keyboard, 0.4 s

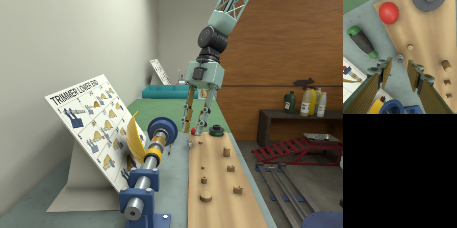R 75 274 748, -24 91 -34, 82 0 -58, 41. Base. Camera 347, 0 28 96, 100 1 0

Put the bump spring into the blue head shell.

> a6 f19 s7 x3
